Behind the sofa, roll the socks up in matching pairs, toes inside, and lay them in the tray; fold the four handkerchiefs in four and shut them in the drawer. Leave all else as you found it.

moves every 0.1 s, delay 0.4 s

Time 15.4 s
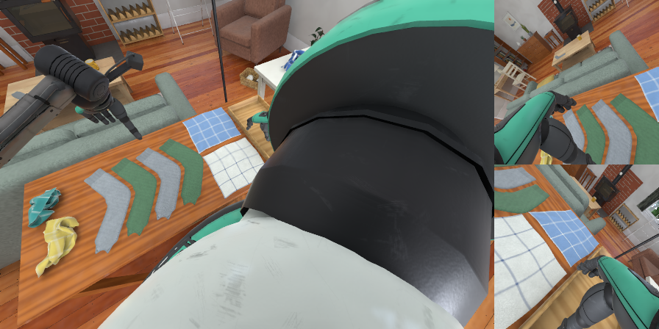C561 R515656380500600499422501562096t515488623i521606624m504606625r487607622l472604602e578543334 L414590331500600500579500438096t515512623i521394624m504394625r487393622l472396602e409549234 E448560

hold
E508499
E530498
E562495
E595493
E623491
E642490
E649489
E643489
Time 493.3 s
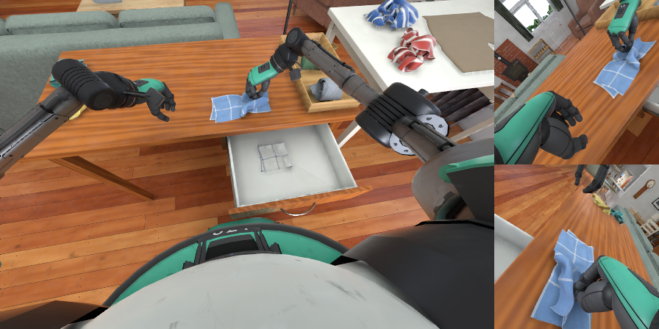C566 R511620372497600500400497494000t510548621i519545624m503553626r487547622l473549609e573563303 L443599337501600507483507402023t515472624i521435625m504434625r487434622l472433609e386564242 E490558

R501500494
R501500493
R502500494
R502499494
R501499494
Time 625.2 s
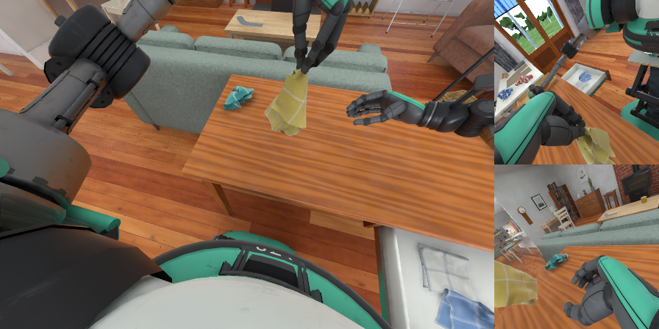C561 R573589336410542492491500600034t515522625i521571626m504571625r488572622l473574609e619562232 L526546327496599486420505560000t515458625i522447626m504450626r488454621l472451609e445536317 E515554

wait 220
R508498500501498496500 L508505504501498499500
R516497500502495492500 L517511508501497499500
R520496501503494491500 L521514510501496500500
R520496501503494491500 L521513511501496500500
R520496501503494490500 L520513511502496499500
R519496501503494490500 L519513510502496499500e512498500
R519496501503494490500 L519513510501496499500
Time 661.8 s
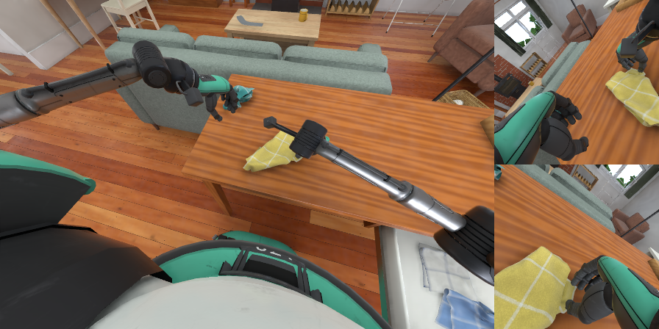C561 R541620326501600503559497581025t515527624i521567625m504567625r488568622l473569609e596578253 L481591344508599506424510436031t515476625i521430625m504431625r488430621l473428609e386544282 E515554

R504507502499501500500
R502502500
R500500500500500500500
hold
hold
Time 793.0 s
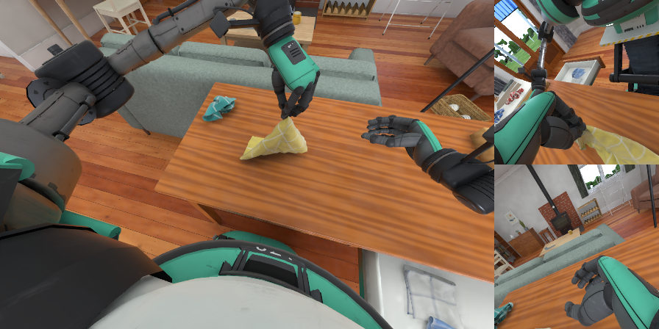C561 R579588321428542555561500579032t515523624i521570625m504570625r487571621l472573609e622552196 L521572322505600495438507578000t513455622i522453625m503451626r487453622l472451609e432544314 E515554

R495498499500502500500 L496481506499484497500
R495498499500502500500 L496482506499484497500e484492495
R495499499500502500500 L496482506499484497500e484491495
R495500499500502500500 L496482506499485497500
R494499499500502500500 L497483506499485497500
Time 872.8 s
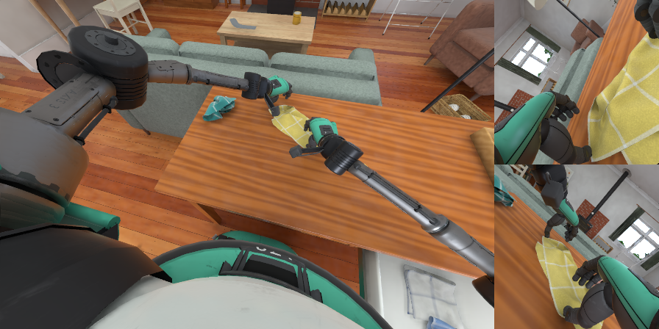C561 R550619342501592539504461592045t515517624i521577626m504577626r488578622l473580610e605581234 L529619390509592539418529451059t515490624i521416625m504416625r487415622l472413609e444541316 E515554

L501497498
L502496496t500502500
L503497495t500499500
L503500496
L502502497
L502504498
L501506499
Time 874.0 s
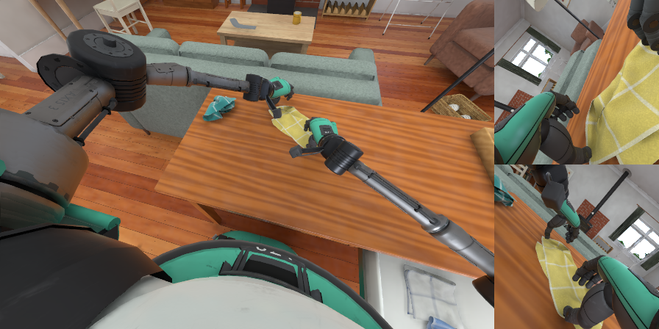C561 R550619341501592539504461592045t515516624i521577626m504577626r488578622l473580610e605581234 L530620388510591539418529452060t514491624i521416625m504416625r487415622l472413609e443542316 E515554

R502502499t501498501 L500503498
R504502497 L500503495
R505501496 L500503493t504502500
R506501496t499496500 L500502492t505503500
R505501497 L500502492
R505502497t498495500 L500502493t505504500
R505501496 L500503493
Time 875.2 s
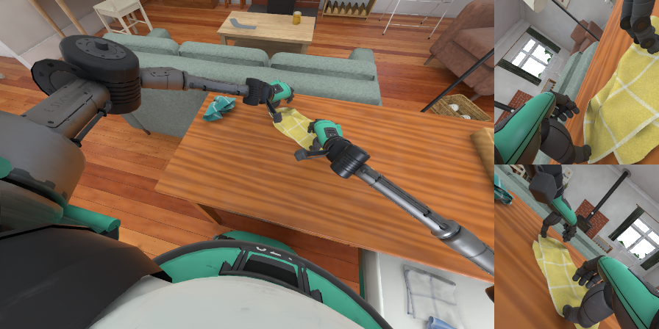C561 R553619339501592539503461592044t516517625i521577626m504577626r488578622l473580610e607580231 L530620383509591539418529452058t514489624i521416625m504416625r487415622l472413609e440544316 E515554

R506501497 L500504492t504505500
R506502497t498496500 L501504492
R506502497 L501503492
R506502497 L501503493t505505499
R504501498 L500503495
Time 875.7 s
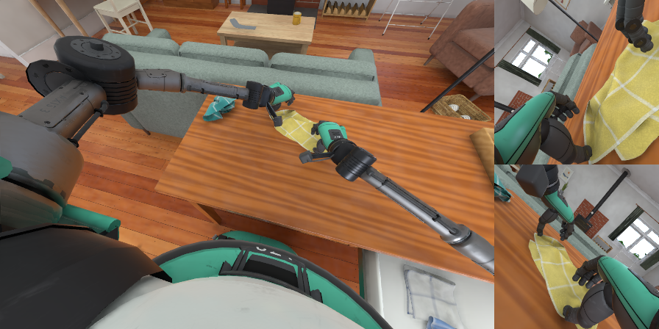C561 R556620338502592539504461592045t515517624i521577626m504577626r488578622l473580610e609578229 L530620380509591540417529452059t515490625i521416625m504416625r487415622l472413609e438544315 E515554

hold
Lt504504500
L500503499
L500502499
L500497499
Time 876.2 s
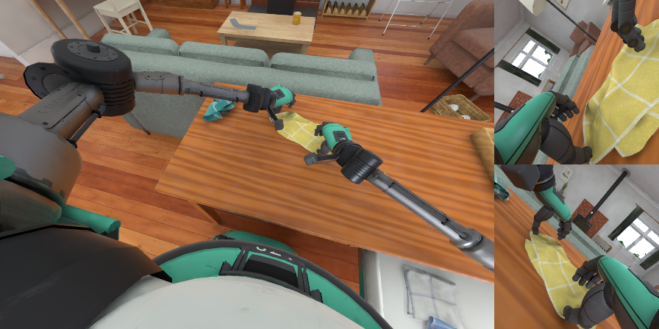C561 R559620336501592539504461592045t515517624i521577626m504577626r488578622l473580610e611577227 L530620376509591540417529452061t515491624i521416625m504416625r487415622l472413609e437544315 E515554

Rt500497500 L500492498t503503501
L500490497t499500500
L501491495t497497500
L502493491t497496500
L502494488t498497500
L502496486
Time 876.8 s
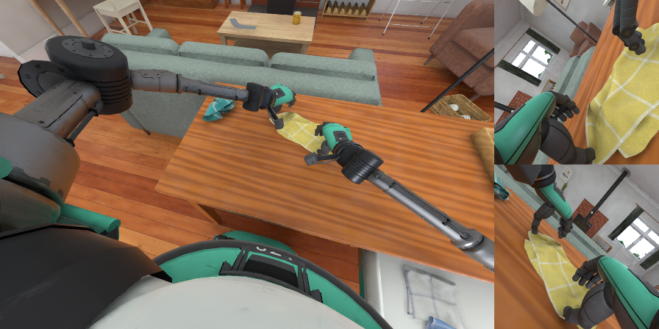C561 R559620336501592539504461592045t514516624i521577626m504577626r488578622l473580610e611577227 L530618376509591540417529452064t519495624i521416625m504416625r487415622l472413609e436543315 E515554

L503497485t499499500
Rt500498501 L503499484e498498500
L503500485
L504501484
L504502484
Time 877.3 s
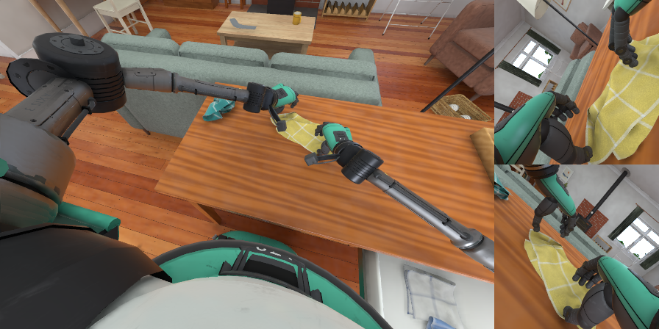C561 R559620336501592539504461592046t515516624i521577626m504577626r488578622l473580610e611577227 L531614370509591540418529452060t516491624i521416625m504416625r487415622l472413609e433542315 E515554

L503502486
Rt500498500 L502503490
L501506494
L501509498
L500513500
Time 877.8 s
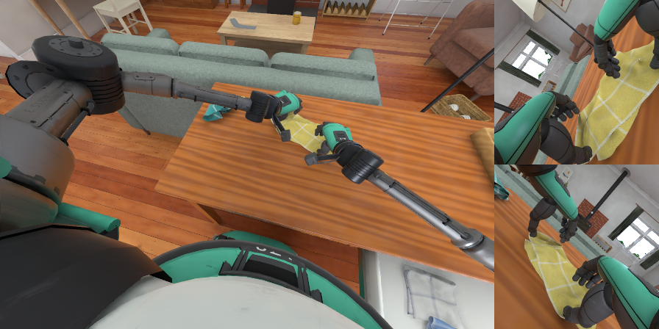C561 R559619336501592539503461592045t515517625i521577626m504577626r488578622l473580610e611577227 L533615362509591540418530452060t515491624i521416625m504416625r487415622l472413609e432543315 E515554

L500514500
Rt501498500 L500510500
hold
hold
Lt502501500
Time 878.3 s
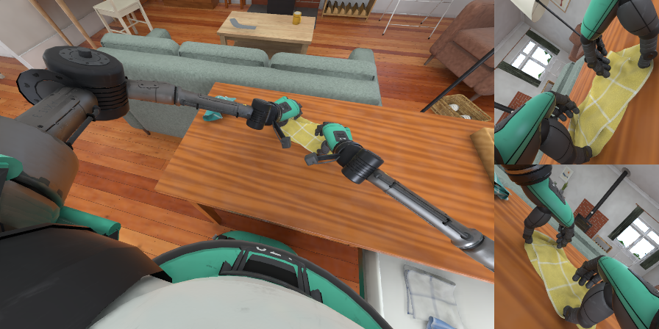C561 R559619336501592539503461592045t515517625i521577626m504577626r488578622l473580610e611577227 L534618360509591540418529452060t515491624i521416625m504416625r487415622l472413609e433546314 E515554

Rt500497500
R502501499 Lt503501500
R505501498
R506501497 Lt503501501
R505501497
R505501497t499497500 Lt503501501
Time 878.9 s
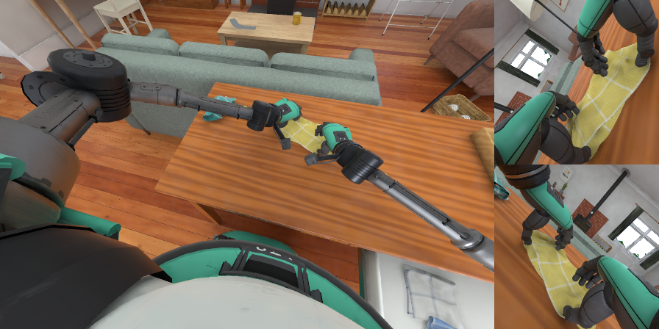C561 R559620336502592539503461592045t515517624i521577626m504577626r488578622l473580610e611577227 L534620360509592539417529452059t514490624i521416625m504416625r487415622l472413609e433547314 E515554

R506501496
R506501496 Lt504502500
R506501497
R506501497
R506501497
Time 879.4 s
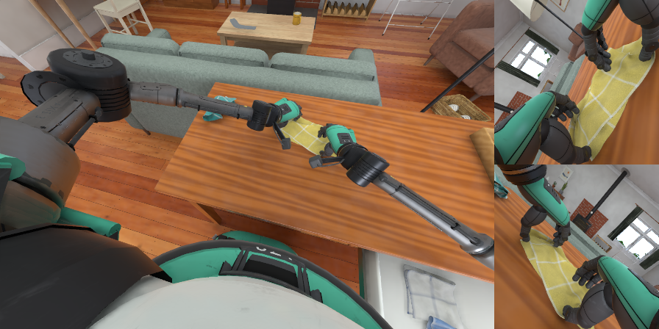C561 R561620334501592539504461592045t516517624i521577626m504577626r488578622l473580610e612575225 L534620360509592539417529452059t514490624i521416625m504416625r487415622l472413609e433547314 E515554

R505501497t498497500
R505501497
Lt504502501
hold
hold
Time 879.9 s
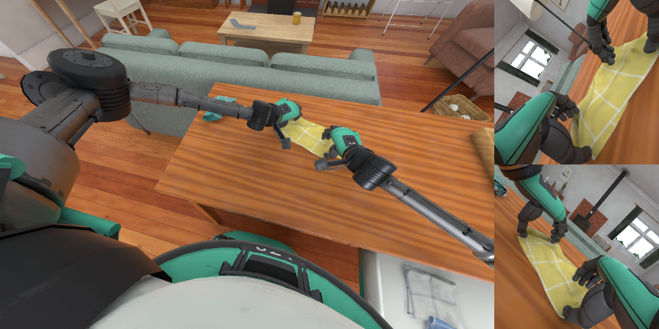C561 R564620332502592539504461592045t516517624i521577626m504577626r488578622l473580610e614573223 L534620360509591539417529452060t514490624i521416625m504416625r487415622l472413609e433547314 E515554

R503501500
R506501499
R507501498 Lt504502500
R507501499
R508501499
R508501499
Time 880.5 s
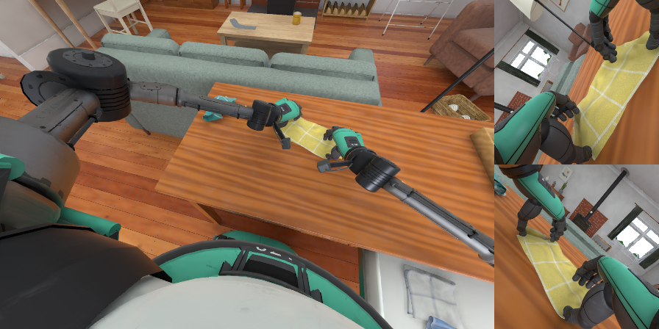C561 R566620331502592539504461592045t515516624i521577626m504577626r488578622l473580610e615572221 L534620360509591539417529452059t515490625i521416625m504416625r487415622l472413609e433547314 E515554

R507501499 Lt505503500
R507501499t500498501
R507501499
R507501499
R505501499
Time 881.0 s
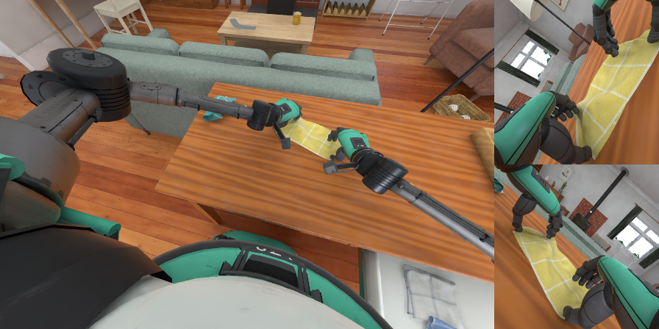C561 R569620330501592539504461592045t515516624i521577626m504577626r488578622l473580610e617570219 L534620360509591539417529452060t515490625i521416625m504416625r487415622l472413609e433547314 E515554

hold
hold
Rt498497500
L500505500
Le495514496
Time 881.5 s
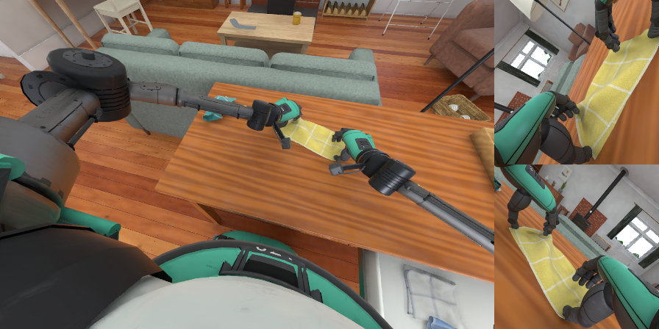C561 R572620329502592539504461592045t516517625i521577626m504577626r488578622l473580610e618568218 L534620360509591539417529452060t515491624i521416625m504416625r487415622l472413609e433547314 E515554

Le491526491
L500505500e490533488
Le492534486
L500504500e493534484
Lt505502500e495533482
Le497533481
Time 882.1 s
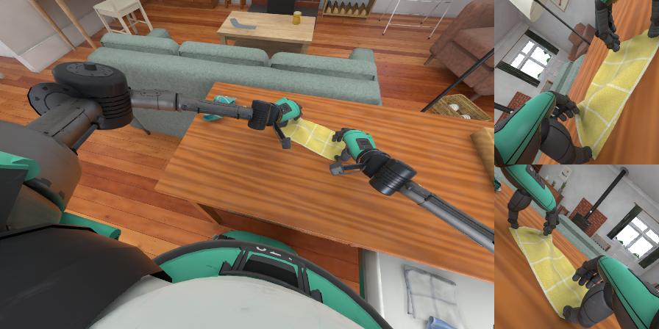C561 R572619329502592539504461592045t515517625i521577626m504577626r488578622l473580610e618568218 L534620360509592539417529452060t515491624i521416625m504416625r487415622l472413609e432551313 E515554

Lt505501500e499533481
Rt499498500 L500503500e501532479
R501500501 L500502500t503498500i500502500m500502500r500502500l500502500e503529479
R501490501 L498493500500501499500t501493500i500503500r500506500l500506500e499515487
R501479499500498500500t500498500 L496482498500502500500t500486499i500507500m500503500
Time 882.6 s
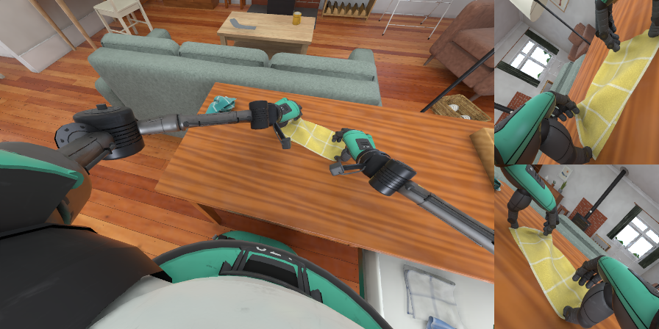C561 R572620329502592539504461592045t515517625i521577626m504577626r488578622l473580610e618568218 L534620360509592539417529452061t515491624i521416625m504416625r487415622l472413609e429566305 E515554

R505474496499494500500t501500500 L495475497497505501500t500481498i500510499m500505499r500505500l500505500
R511477491498489500500t501502500 L496478495494508502500t499504500i500499500m501500500r500497500l500497500
R517481485498486500500 L496483494492510503500i500495500m500499500l500497500
R514488487499491500500 L498490495494507502500
Ll500499500
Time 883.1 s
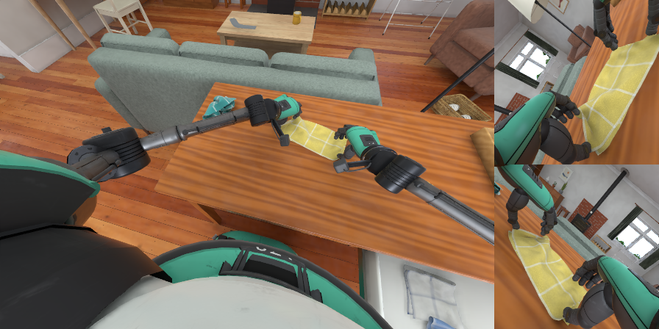C561 R573614329501592538501462592047t514515625i521577626m504577626r488578622l473580610e619566217 L533615359510592538416528453048t516482624i521421625m504418625r487420622l472419609e429576299 E515554

Ll500499500
L500500500
R500500502 L508499500501499500500
R500500505500498500500 L520498501503498499500
R500502509 L527498503504497499500
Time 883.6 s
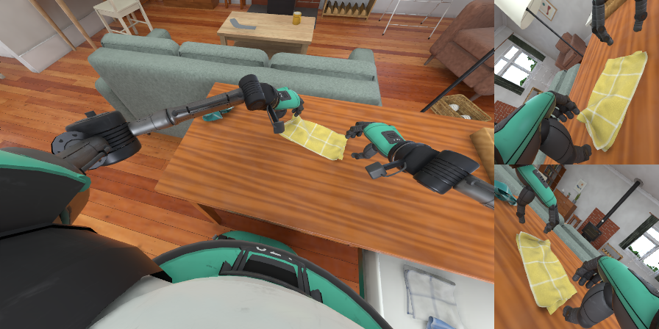C561 R578608324496593536488463592045t515517625i521577626m504577626r488578622l473580610e625551212 L531610356510595529411522461056t515489624i521418625m504418625r487417622l472416609e426568303 E515554

R501503512500498500500 L529499503504496499500
R500504514499498500500 L528499504504496499500
R500503516500498500500 L527499505504496499500
R499505518500498500500 L525501507504497499500
R499507521 L525503508
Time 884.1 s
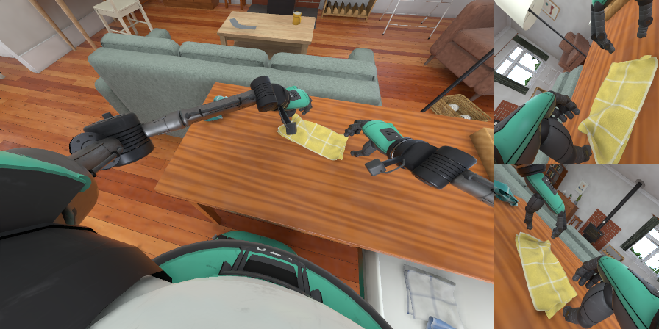C561 R578608326495593536486464592045t515517625i521577626m504577626r488578622l473580610e625552214 L538609357510594532412524459056t515489624i521418625m504418625r487417622l472415609e432570304 E515554

R499508525 L524507510
R499510528 L524509511
R500508522 L517508508
R500503510 L507503504
R500499502
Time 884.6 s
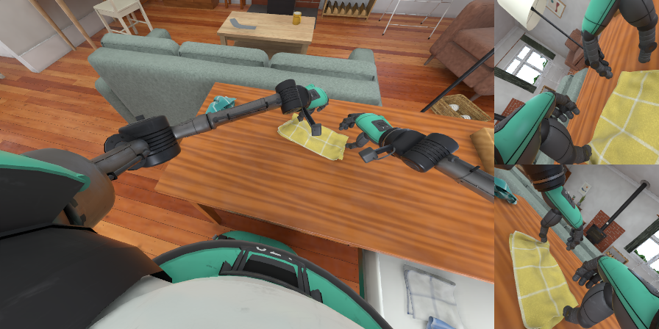C561 R577611335494593535483464592045t515517625i521577626m504577626r488578622l473580610e622558221 L552610361510592538415527456056t515489624i521418625m504418625r487417622l472415609e447573304 E515554

L499499499
hold
hold
R500503500 L500504501
R500506500 L500507501
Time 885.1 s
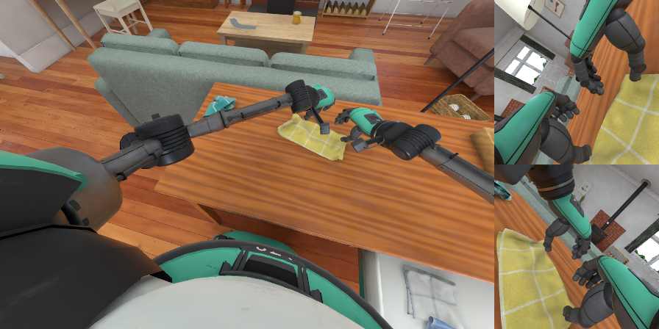C561 R577614344494593535483464592045t515517625i521577626m504577626r488578622l473580610e620562228 L559613364510592538415527456056t515489624i521418625m504418625r487417622l472415609e455572304 E515554

R500507500 L500508500
R500507500 L501507499
R500507500 L501507499
R500507501 L501508500
R500507501 L500508500
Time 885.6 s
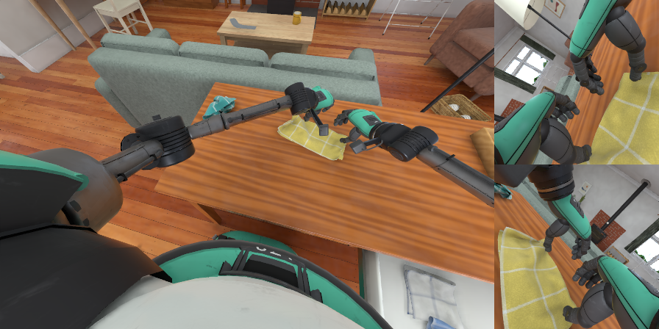C561 R577616344494593535483464592045t515517625i521577626m504577626r488578622l473580610e619563228 L559615364510592538415527456056t515489624i521418625m504418625r487417622l472415609e455573304 E515554

R500506500 L500507500
R500504500 L500504500
hold
hold
hold
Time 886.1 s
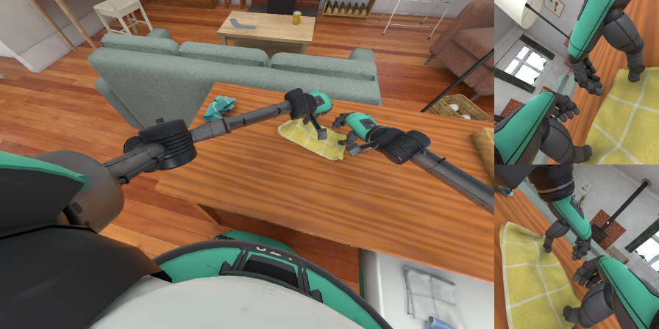C561 R577620344494593535483464592045t515517625i521577626m504577626r488578622l473580610e618565229 L560619364510592538415527456056t515489624i521418625m504418625r487417622l472415609e456574302 E515554

L497500502
Rt500499500 L495500504
L494500505
L494499505
L494499504
L494500504
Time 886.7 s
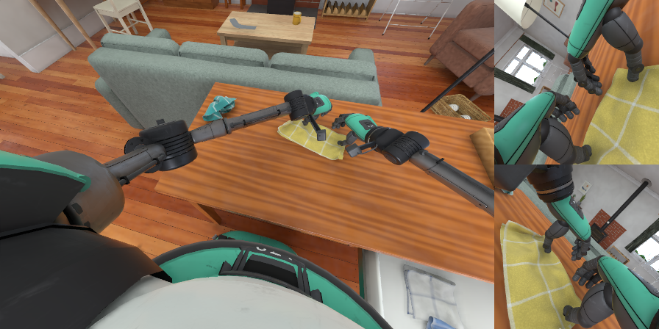C561 R577620344494593535483464592044t515517625i521577626m504577626r488578622l473580610e618565229 L559619365510592538415527456056t515489624i521418625m504418625r487417622l472415609e456574302 E515554

Rt501499500 L494500505
L494500505e495496504
Rt501498500 L494499505
L494500504
L494500504
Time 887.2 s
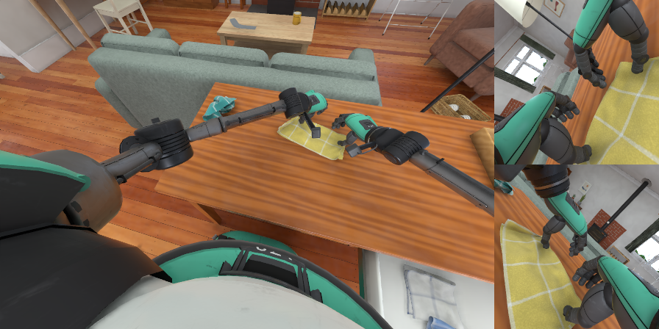C561 R577620344494593535483465592044t515517624i521577626m504577626r488578622l473580610e618565229 L556619367510592538415527456056t515489624i521418625m504418625r487417622l472415609e454574303 E515554

L494500504
L494499504
L494499504
L494500505
L494500505
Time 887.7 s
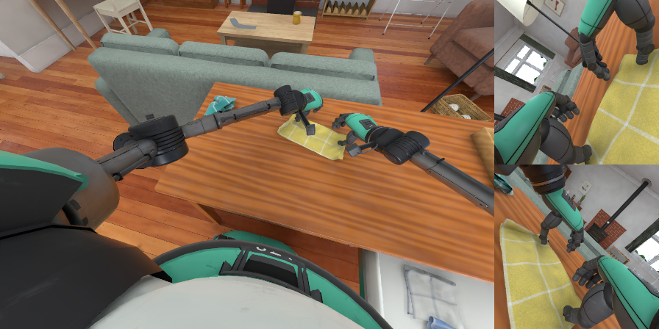C561 R577620344494593535483464592045t515517624i521577626m504577626r488578622l473580610e618565229 L553619369510592538415527456056t515489624i521418625m504418625r487417622l472415609e451572304 E515554

hold
hold
hold
hold
hold
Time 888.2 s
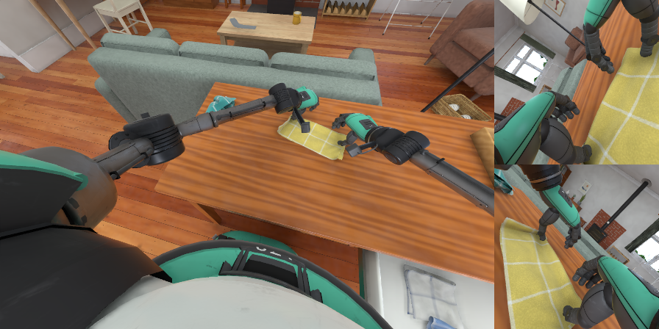C561 R577620344494593535483464592045t515517624i521577626m504577626r488578622l473580610e618565229 L550619372510592538415527456056t515489624i521418625m504418625r487417622l472415609e449572305 E515554

Rt500498500
hold
hold
L497500502
L495500504
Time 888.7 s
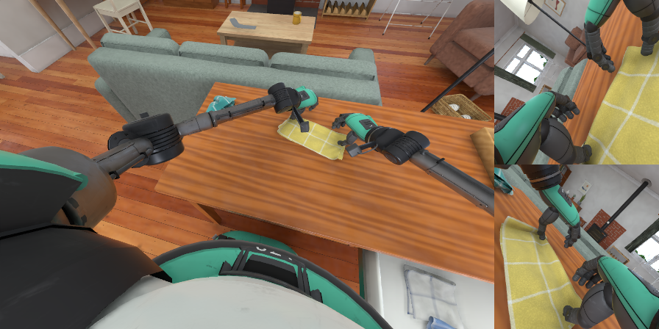C561 R577620344494593535483464592045t515517624i521577626m504577626r488578622l473580610e618565229 L550619372510592538415527456056t515489624i521418625m504418625r487417622l472415609e449572305 E515554

L493499505
L493499504
L493500504
L494500504
L494500504
Rt500498501 L493500504
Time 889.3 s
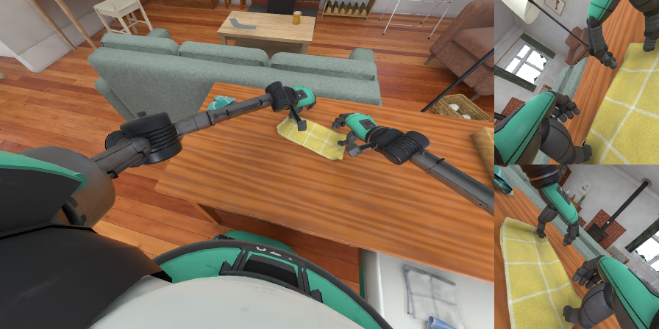C561 R577620344494593535483464592045t515517624i521577626m504577626r488578622l473580610e618565229 L548619373510592538415527456056t515489624i521418625m504418625r487417622l472415609e448571305 E515554

L493500505
L493500506t498500500
L493501506
Rt499496500 L493501505
L494500504
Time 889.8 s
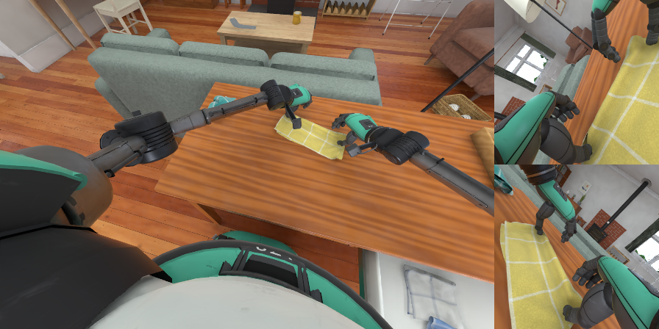C561 R577620344494593535483464592044t516518624i521577626m504577626r488578622l473580610e618565229 L544619375510592538415528456055t517488624i521418625m504418625r487417622l472415609e446571305 E515554

L493500504
L493500504
Rt499496500 L494500504
L495500503
L495499502
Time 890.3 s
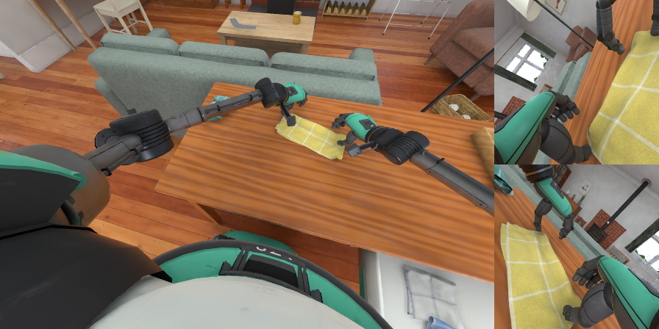C561 R577620344494593535483464592044t515517625i521577626m504577626r488578622l473580610e618565229 L541619378510592538415527456055t515488624i521418625m504418625r487417622l472415609e444570306 E515554

L495498502
Rt499496500 L495497502
L496496501
L496495501
L496493501
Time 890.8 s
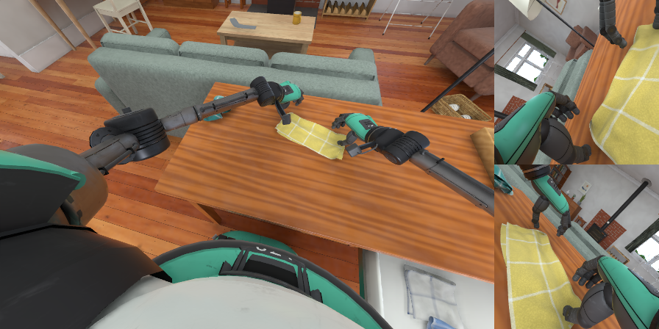C561 R577620344494593535483464592045t515517624i521577626m504577626r488578622l473580610e618565229 L537619379510592538415527456055t515488624i521418625m504418625r487417622l472415609e442569306 E515554

L496492501
L496491500
L497491500
hold
L500498500
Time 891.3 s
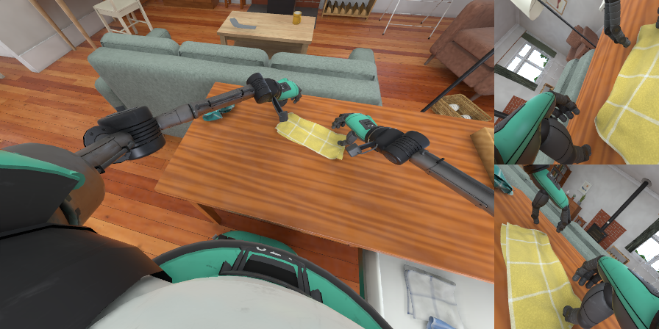C561 R577620344494593535483464592045t515517624i521577626m504577626r488578622l473580610e618565229 L535617380510592538415528456055t515488624i521418625m504418625r487417622l472415609e439568306 E515554

hold
hold
R500494499 L490493495496506501500
R500487499 L479488489492512502500
R500481499500497500500t500500501 L473486488491515503500
R500481497499494500500t500502500 L474490487491516504500
